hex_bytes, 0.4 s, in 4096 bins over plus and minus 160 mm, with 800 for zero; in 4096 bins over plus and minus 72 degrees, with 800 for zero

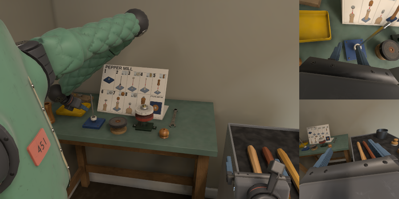R 272 432 520, 22 7 97, 97 -8 -21, 110. L -373 615 1206, 35 70 61, 87 0 -50, 43. Base. Camera 721, 0 42 91, 100 1 0

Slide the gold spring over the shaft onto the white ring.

7FD8028078008008000009BD477A148E17F8716A80800800800
